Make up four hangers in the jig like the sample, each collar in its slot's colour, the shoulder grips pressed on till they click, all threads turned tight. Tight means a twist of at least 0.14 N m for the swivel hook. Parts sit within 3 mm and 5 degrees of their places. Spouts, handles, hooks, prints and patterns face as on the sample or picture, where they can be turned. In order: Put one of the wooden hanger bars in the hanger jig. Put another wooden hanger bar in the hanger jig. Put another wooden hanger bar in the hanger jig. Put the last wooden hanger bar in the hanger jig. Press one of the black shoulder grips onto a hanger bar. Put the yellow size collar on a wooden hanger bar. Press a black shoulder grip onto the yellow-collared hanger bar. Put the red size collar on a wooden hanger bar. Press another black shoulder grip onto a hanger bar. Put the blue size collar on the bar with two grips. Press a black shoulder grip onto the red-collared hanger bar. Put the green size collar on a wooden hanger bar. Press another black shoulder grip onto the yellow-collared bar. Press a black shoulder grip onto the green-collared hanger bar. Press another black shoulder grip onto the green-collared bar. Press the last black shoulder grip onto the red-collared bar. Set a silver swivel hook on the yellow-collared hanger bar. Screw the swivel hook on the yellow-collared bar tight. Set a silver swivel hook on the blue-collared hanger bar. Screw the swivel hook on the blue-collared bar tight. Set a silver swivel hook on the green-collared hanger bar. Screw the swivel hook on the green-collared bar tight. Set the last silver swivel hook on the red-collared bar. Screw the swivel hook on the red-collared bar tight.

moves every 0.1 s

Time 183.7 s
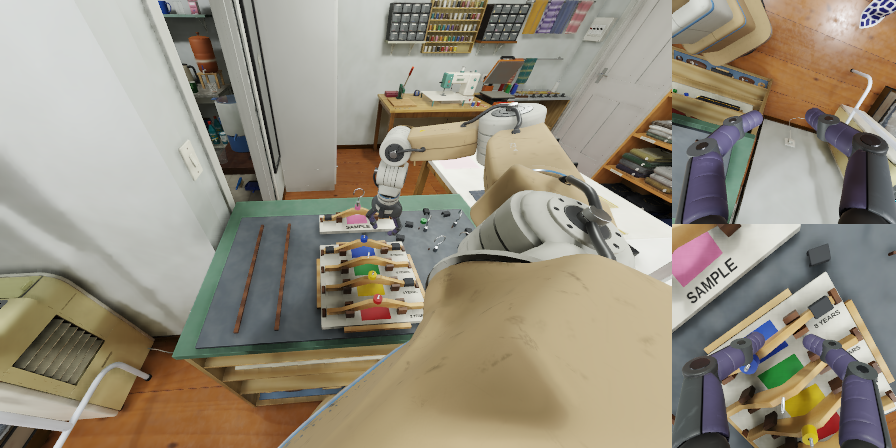C543 R542628380507598517584503446037t500473646i500526647e580537345 L395604239500600500409500458041t500529646i500471646e387518189 E452543

B460466564
B456463570
B455462572
B455462572
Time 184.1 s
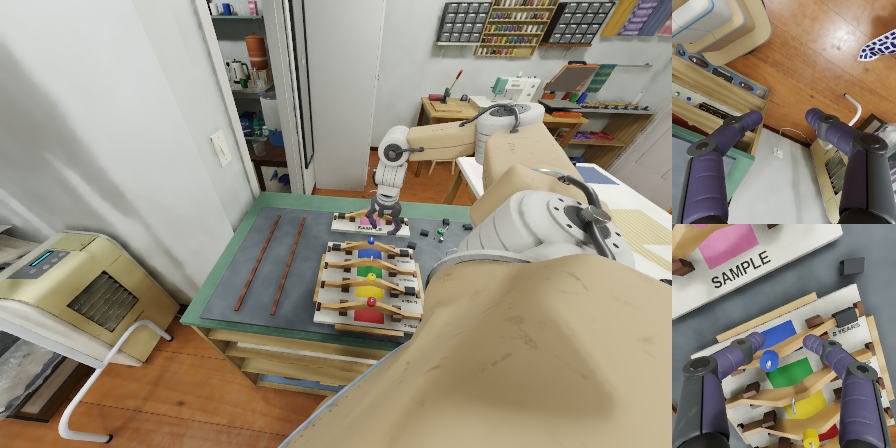C543 R541628381507598517584503446037t500473646i500526647e579537346 L394604240500600500409500458041t500529646i500471646e386518190 E452543

B456463570
B460466564
B465471555
B472477544
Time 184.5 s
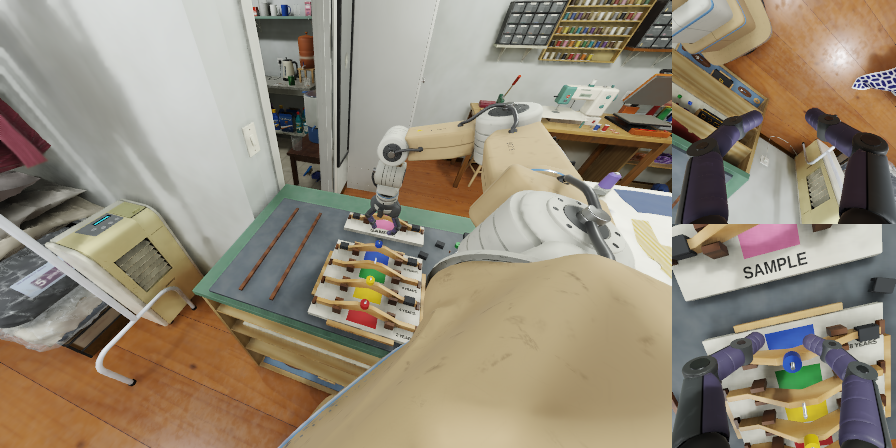C543 R541629381507598517584503446037t500473646i500526647e577537346 L394603240500600500409500458041t500529646i500471646e385518190 E452543

B480483532
B489490518
hold
B499500502
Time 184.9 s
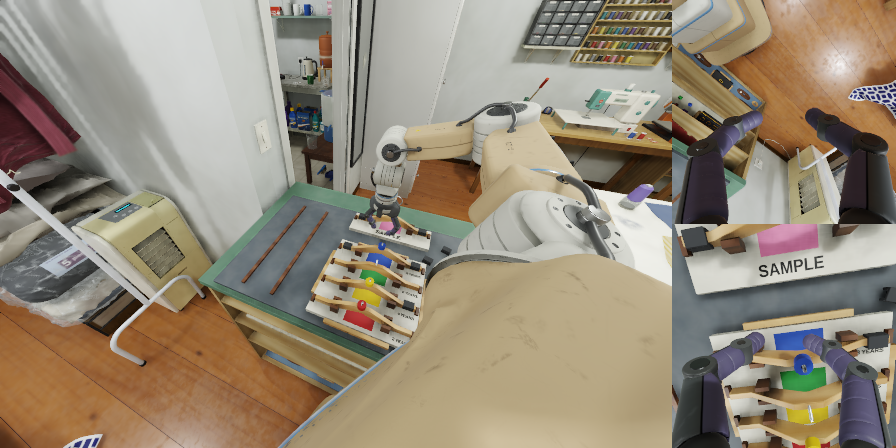C543 R540629381507598517584503446037t500473646i500526647e577537346 L393604240500600500409500458041t500529646i500471646e385519189 E452543

B499500502
B497498503
B497497504
B496497506
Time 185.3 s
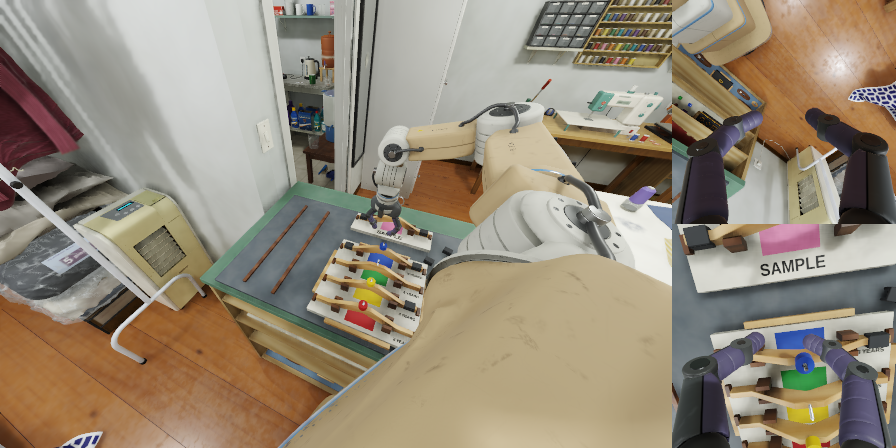C543 R541628381507598517584503446037t500473646i500526647e579537346 L394604239500600500409500458041t500529646i500471646e386518189 E452543

B495497508
B494496509
B494495509
B494495510
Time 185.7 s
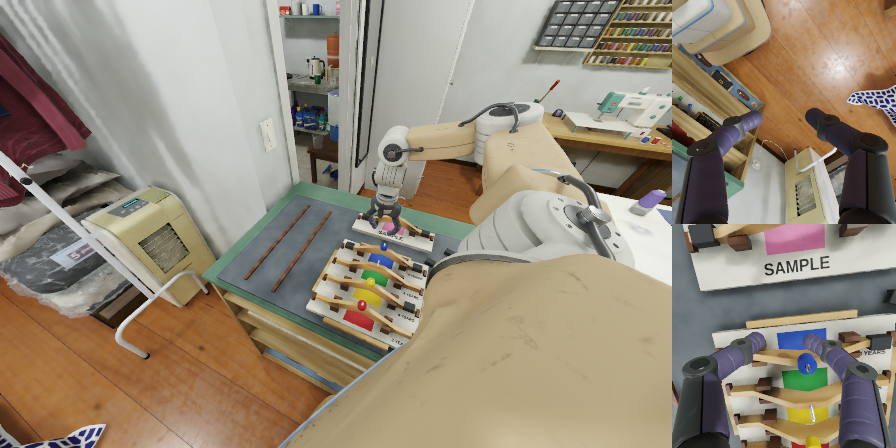C543 R541628381507598517584503446037t500473646i500526647e579537346 L394604239500600500409500458041t500529646i500471646e386518189 E452543

B493494511
B492494512
B491494513
B491494513
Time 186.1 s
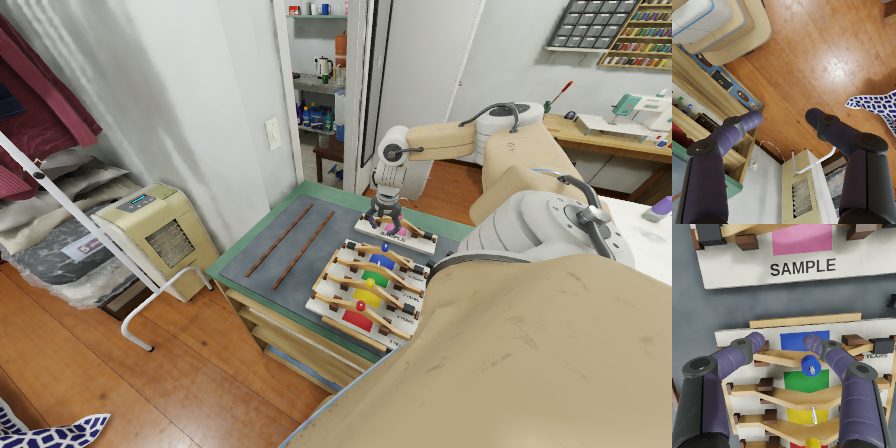C543 R541629381507598517584503446037t500473646i500526647e579537345 L394604239500600499409500458041t500529646i500471646e386518189 E452543

B492493513
B492493514
B491493514
B491493514
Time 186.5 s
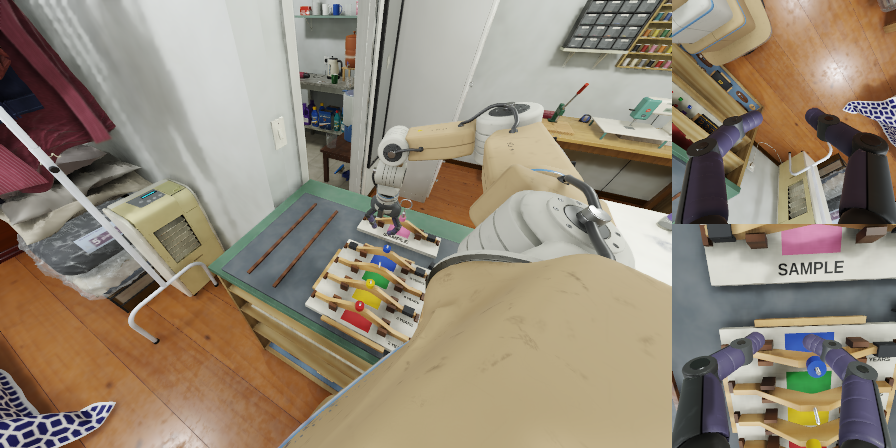C543 R541629381507598517584503446037t500473646i500526647e579537346 L394604239500600499409500458041t500529646i500471646e386518189 E452543

B491493513
B491493513
B492494513
B492494513
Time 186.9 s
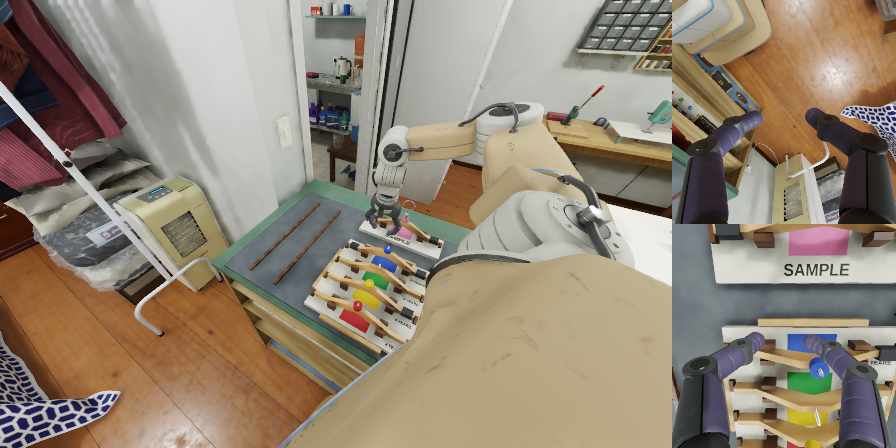C543 R541629381507598517584503446037t500473646i500526647e578537346 L394604239500600500409500458041t500529646i500471646e386518189 E452543

B492495511
B493495511
B494495510
B494495509
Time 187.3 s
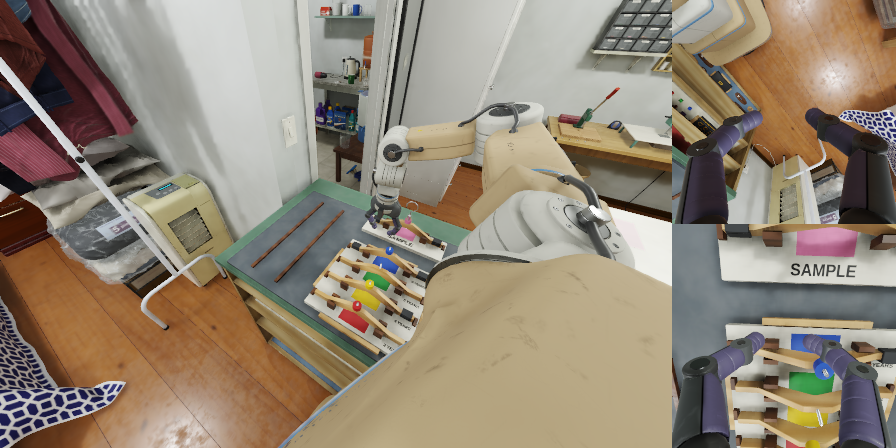C543 R541628381507598517584503446037t500473646i500526647e578537346 L394604239500600500409500458041t500529646i500471646e386518189 E452543

B495496507
B496497506
B497497505
B497498505
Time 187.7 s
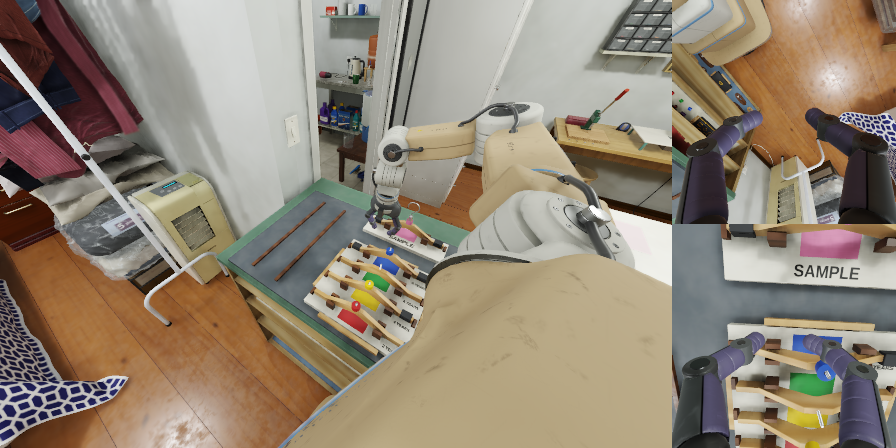C543 R541629381507598517584503446037t500473646i500526647e578537346 L394604239500600500409500458041t500529646i500471646e386518189 E452543

hold
hold
B499499500
B499499501
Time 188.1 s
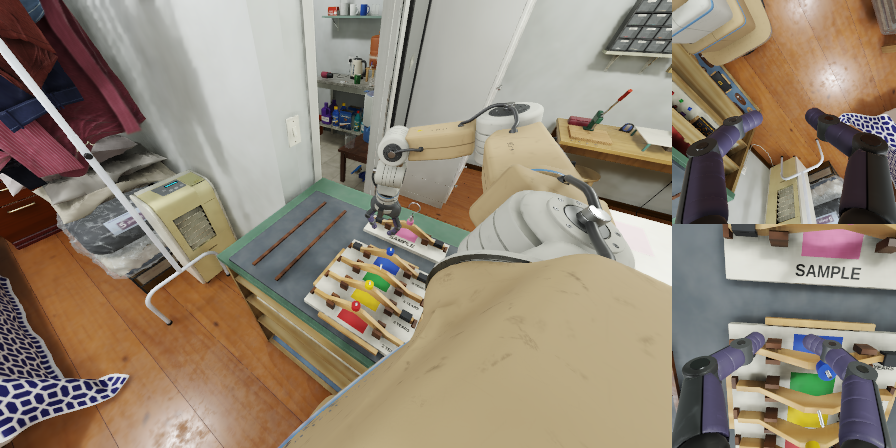C543 R541628381507598517584503446037t500473646i500526647e579537346 L394604239500600500409500458041t500529646i500471646e386518189 E452543

hold
B499500502
hold
B499499502
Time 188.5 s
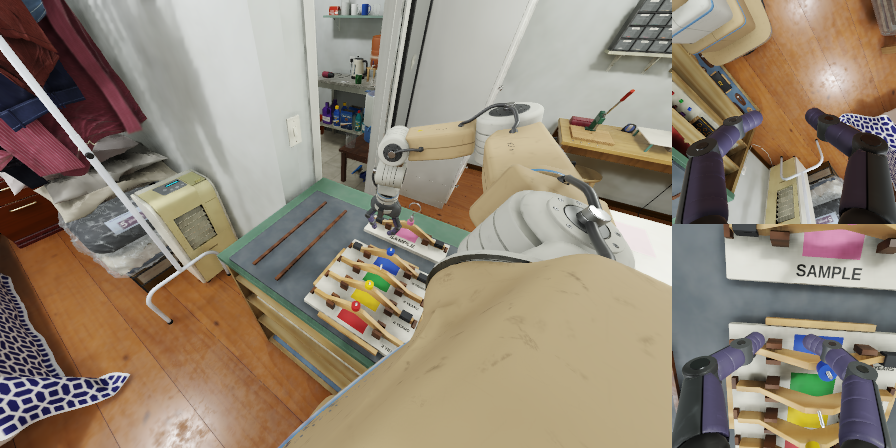C543 R541629381507598517584503446037t500473646i500526647e578537346 L394604239500600500409500458041t500529646i500471646e386518189 E452543

B498498503
B498498504
B497498504
B497498504
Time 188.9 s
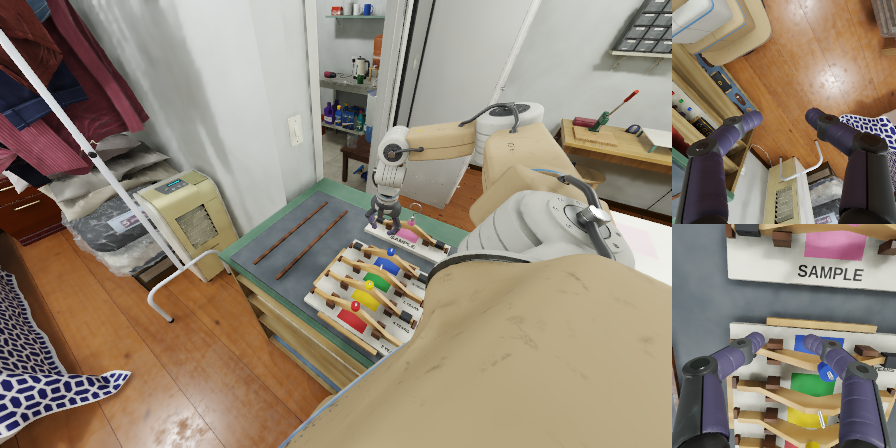C543 R541629381507598517584503446037t500473646i500526647e578537346 L394604239500600500409500458041t500529646i500471646e386518189 E452543

B497498504
B497498505
B497497505
B496497506
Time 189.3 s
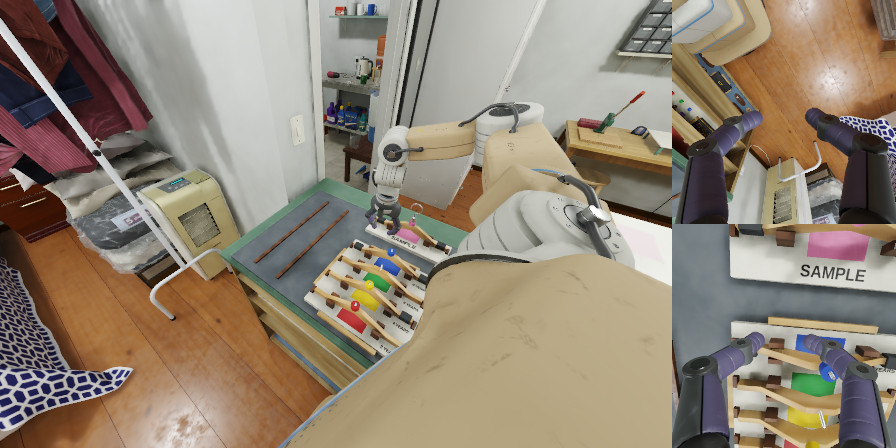C543 R541628381507598517584503446037t500473646i500526647e579537346 L394604239500600500409500458041t500529646i500471646e386518189 E452543

B496497506
B496497506
B496497506
B496497506
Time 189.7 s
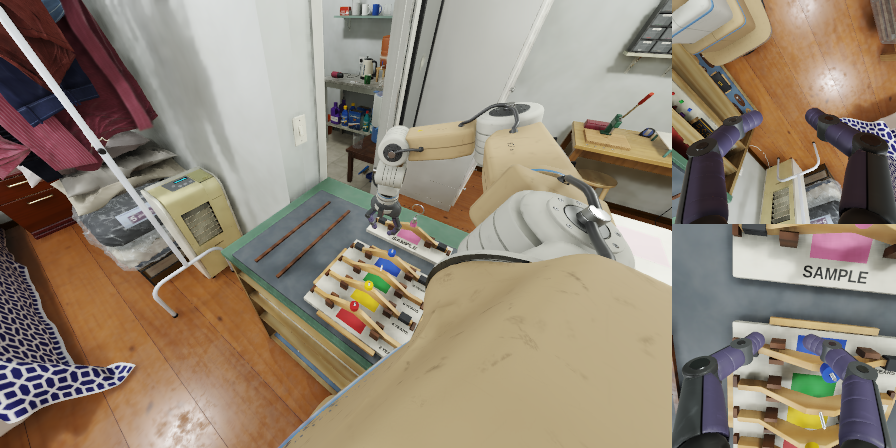C543 R541629381507598517584503446037t500473646i500526647e578537346 L394604239500600500409500458041t500529646i500471646e386518189 E452543

B496497506
B496496507
B495496507
B495497507
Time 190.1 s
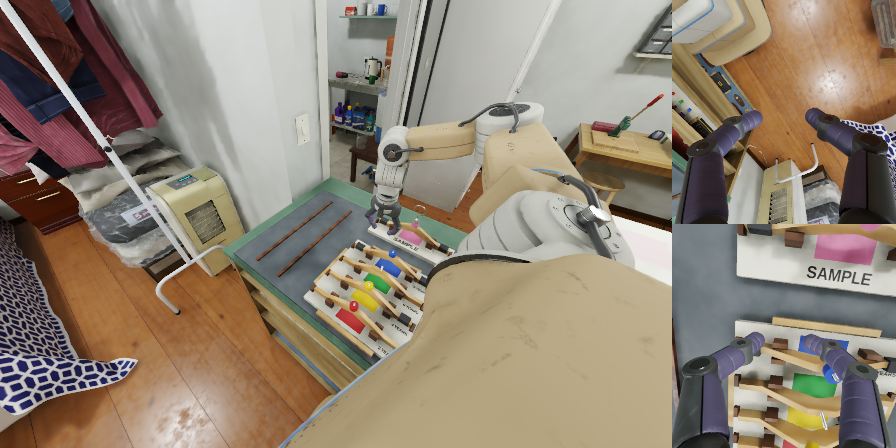C543 R541628381507598517584503446037t500473646i500526647e579537346 L394604239500600500409500458041t500529646i500471646e386518189 E452543

B495497507
B496496507
B506502492
B514505481
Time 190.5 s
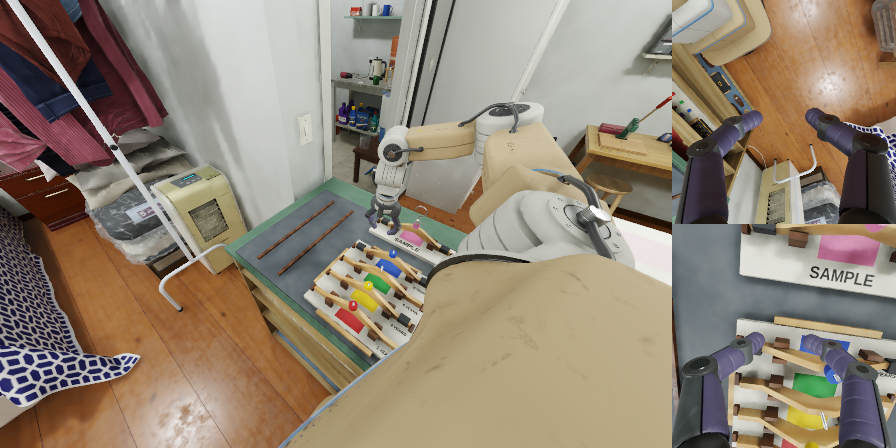C543 R541628381507598517584503446037t500473646i500526647e577537346 L394603240500600500409500458041t500529646i500471646e385518190 E452543

B512505484
hold
hold
hold
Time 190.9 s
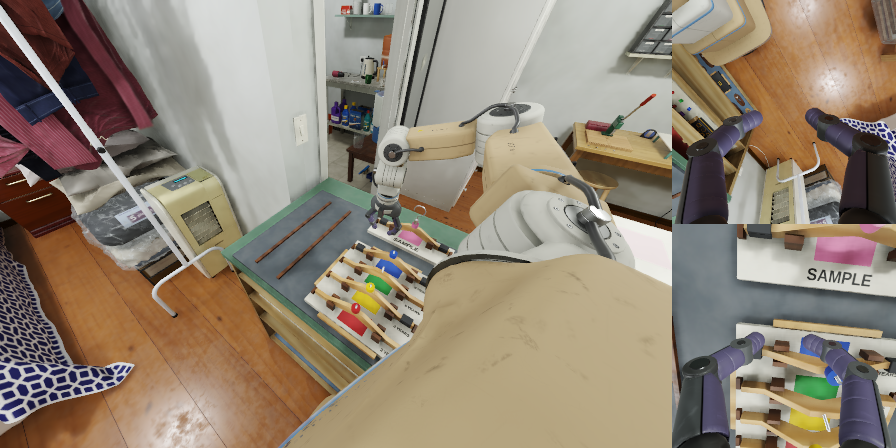C543 R542629380507598517584503446037t500473646i500526647e580537345 L395604239500600499409500458041t500529646i500471646e387518188 E452543

hold
hold
hold
hold
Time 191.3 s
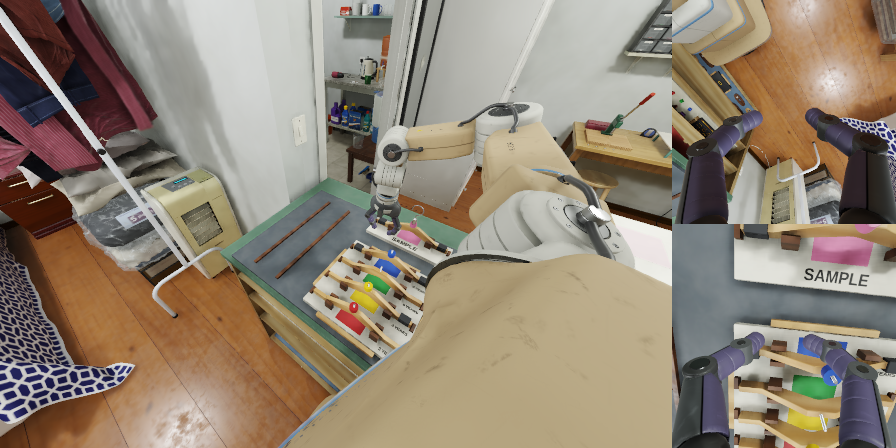C543 R541629381507598517584503446037t500473646i500526647e578537346 L394604240500600499409500458041t500529646i500471646e386518189 E452543

hold
hold
hold
hold
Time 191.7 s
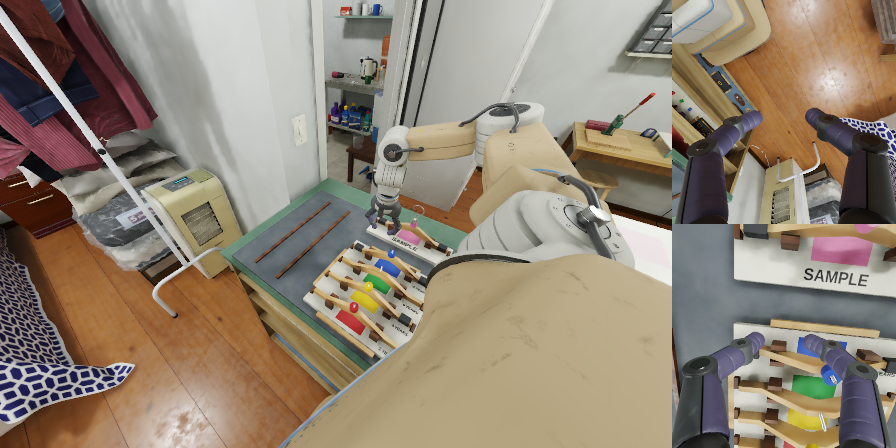C543 R541628381507598517584503446037t500473646i500526647e578537346 L394604239500600500409500458041t500529646i500471646e386518189 E452543

hold
hold
hold
hold
B502501497
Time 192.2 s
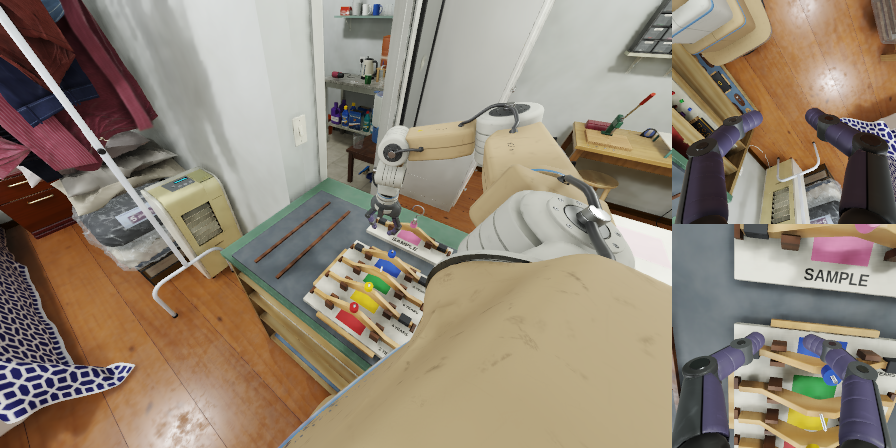C543 R541629381507598517584503446037t500473646i500526647e578537346 L394604239500600500409500458041t500529646i500471646e386518189 E452543

B504503494
B505504493
B503503495
R504498497500502500500 B499499502
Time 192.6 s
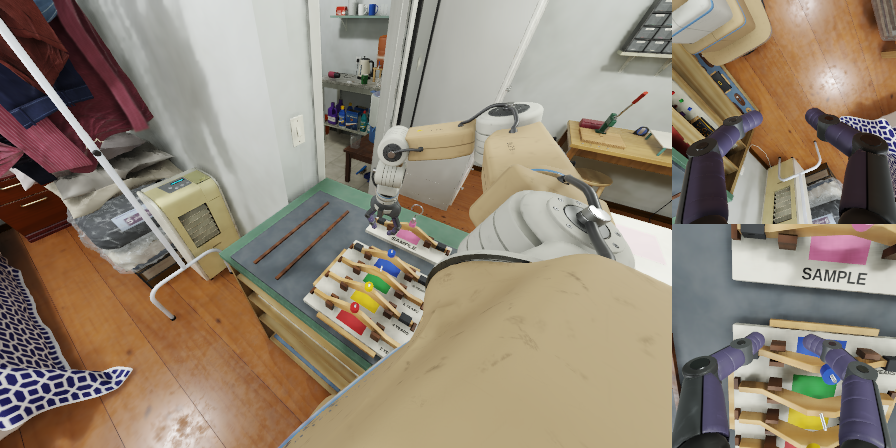C543 R541629381507598517584503446037t500473646i500526647e579537346 L394604239500600499409500458041t500529646i500471646e387518189 E452543

R514499494500506502500
R527501490500515503500
R539503486500527505500
R545504484499537507500
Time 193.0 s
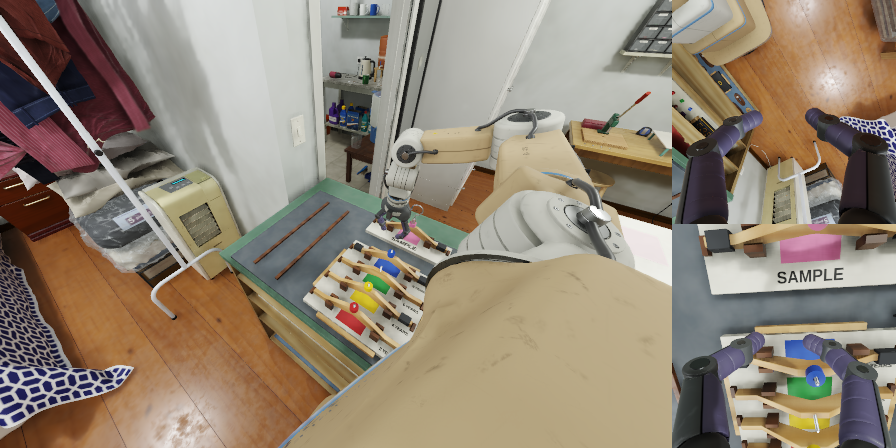C543 R551630377507599515570506429037t500473646i500526647e587539341 L394603239500600500409500458041t500529646i500471646e386518189 E452543

R548504482499540507500
R550505481498542506500
R550506482498542506500
R551506482498542505500e527501470
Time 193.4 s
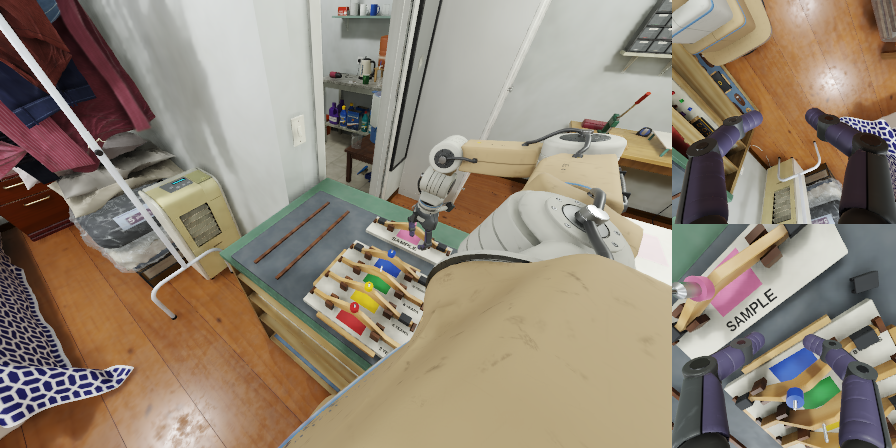C543 R571632371504599510518509402037t500473646i500526647e602543328 L394604239500600500409500458041t500529646i500471646e386518189 E452543

R551506482498542505500e522499473
R550506482498542504500e518497476
R549507483498542503500e515499477
R549508483497541503500
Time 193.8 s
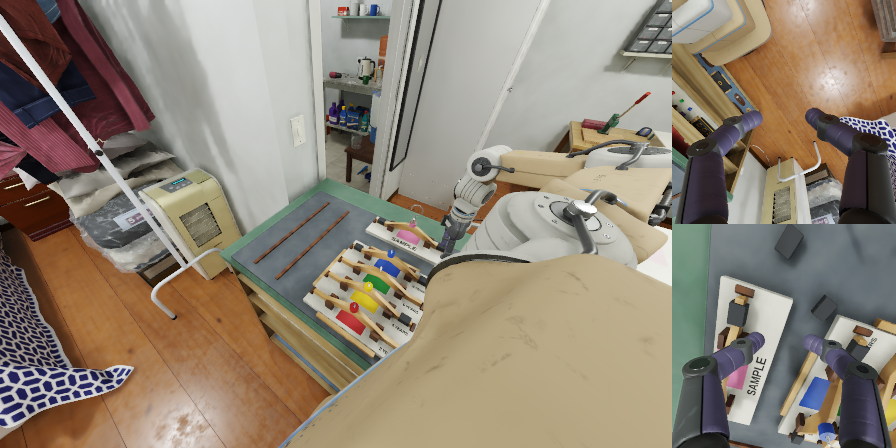C543 R592636364502600504458505409037t500473646i500526647e610543317 L394604240500600500409500458041t500529646i500471646e386519190 E452543

R547509483497539503500
R542510484497534502500
R530511489499522500500
R518509493499512500500
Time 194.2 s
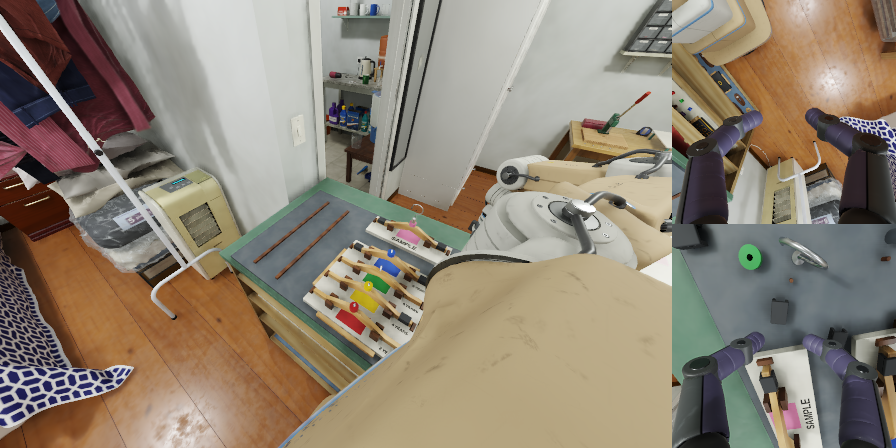C543 R608640358500600500421500438037t500473646i500526647e613544311 L394603240500600500409500458041t500529646i500471646e386518190 E452543

R508504496
hold
hold
R499505498501499499500
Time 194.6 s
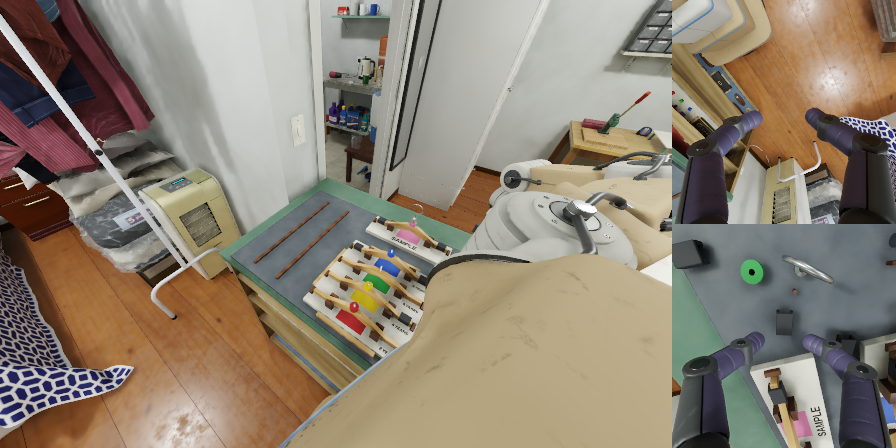C543 R610642357500600500419500441037t500473646i500526647e613544311 L394603240500600500409500458041t500529646i500471646e386518190 E452543

R499512498
R499519498e496510505
R500522499e495513505
R500518499e495510507
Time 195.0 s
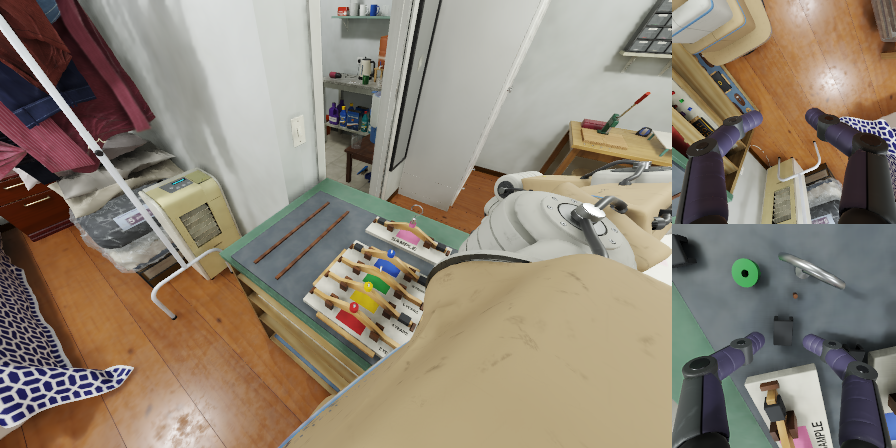C543 R610650357500600500419500441037t500473646i500526647e612548313 L394604240500600500409500458041t500529646i500471646e386519190 E452543

R501511498
R500504498
hold
hold
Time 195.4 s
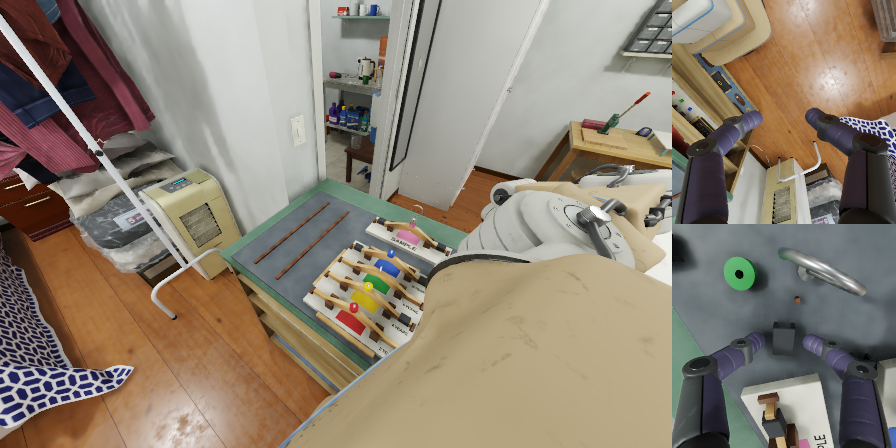C543 R610653357501600500419501441037t500473646i500526647e611550314 L394604240500600500409500458041t500529646i500471646e386519190 E452543

hold
R500499499t500506500i500494500
Rt500512500i500488500
R500499499t500512500i500488500
R500499498t500504499i500493498
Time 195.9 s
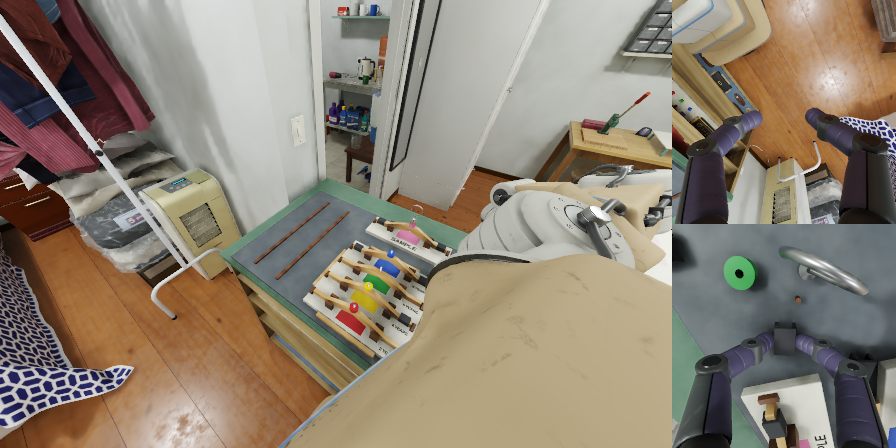C543 R610654357501600500419501441018t500483646i500518647e611550314 L394604240500600500409500458041t500529646i500471646e386519190 E452543

Rt500514494i500478490
Rt500525487i500463478
Rt500531482i500458471
Rt500531482i500457471
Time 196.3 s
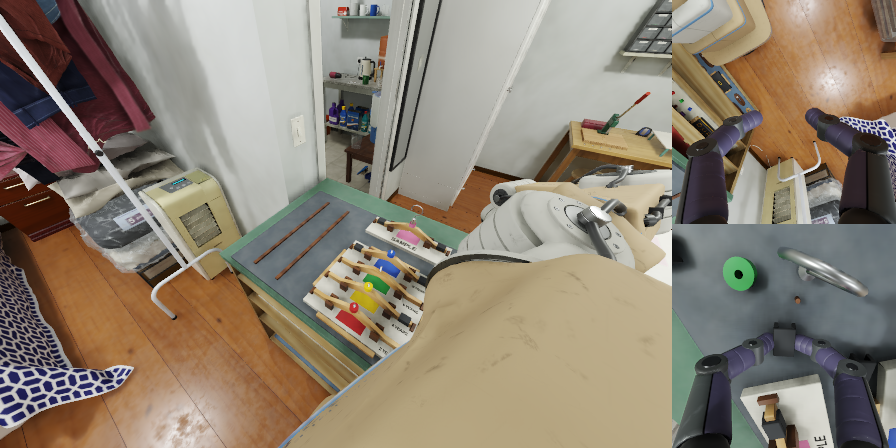C543 R610654357501600500419501441014t500485645i500515645e611550314 L394604240500600500409500458041t500529646i500471646e386519190 E452543

Rt500531482
Ri500456470
R500497498
R500491498501500501500t500531482
R496483498502500503500
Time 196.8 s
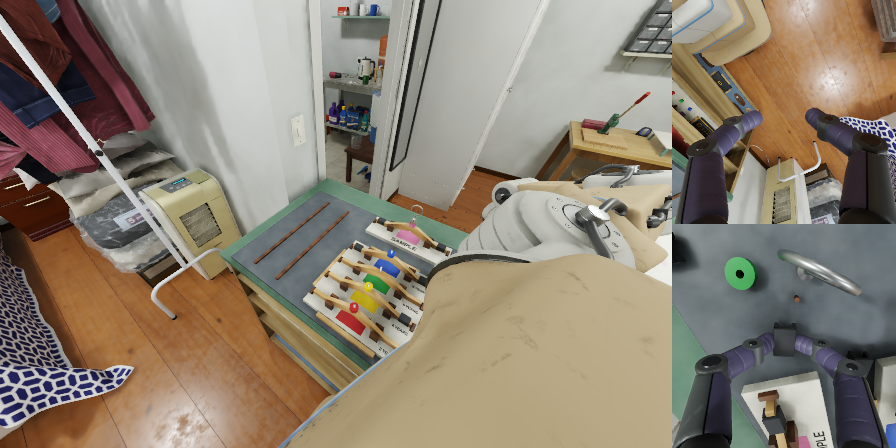C543 R610652357500600501419500441014t500485645i500515645e612549313 L394604240500600500409500458041t500529646i500471646e386519190 E452543

R480474494505499507500
R463468490508497511500
R451468487508496512500
R446472487505496510500e507501479
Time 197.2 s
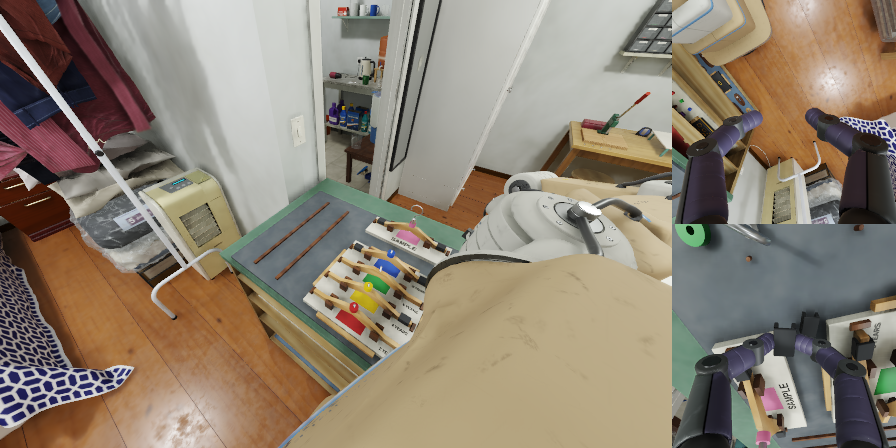C543 R594640354486599510422495437014t500485645i500515645e617547302 L394604240500600500409500458041t500529646i500471646e386519190 E452543

R442475488502495509500e502505492
R440478488500495508500
R441481488498495506500
R439481487497494505500
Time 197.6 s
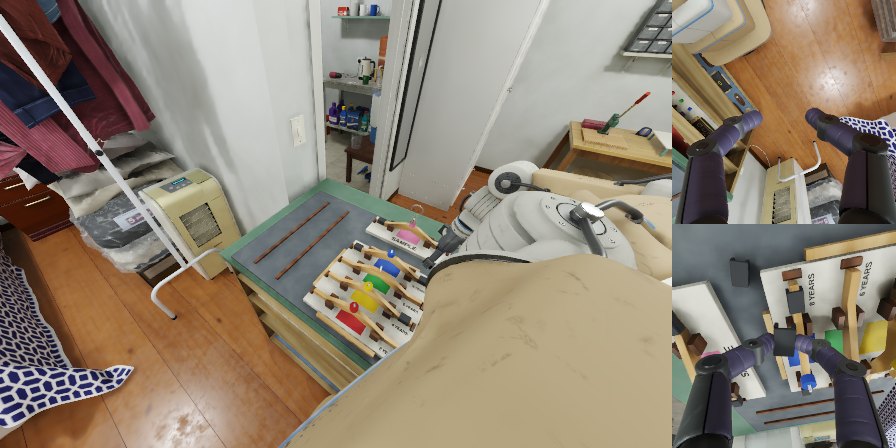C543 R570631349477597509427489432014t500485645i500515645e617547301 L394604240500600499409500458041t500529646i500471646e386518190 E452543

R438482486495494504500e487500534
R439484486494494503500e481499542
R439486487494494502500e474495549
R438488487494494500500e465491555
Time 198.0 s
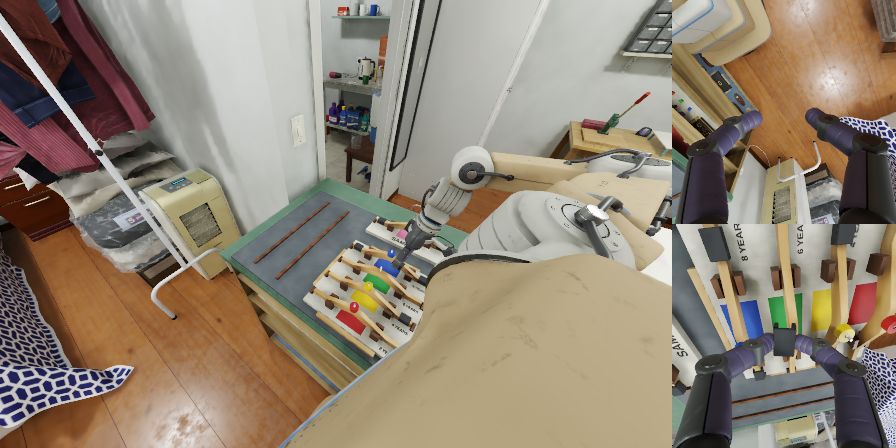C543 R544626344474597499434482427014t500485645i500515645e610546317 L394604240500600500409500458041t500529646i500471646e386519190 E452543

R437489487494495498500
R439491487495495497500
R437494486496495496500
R438498486497495494500
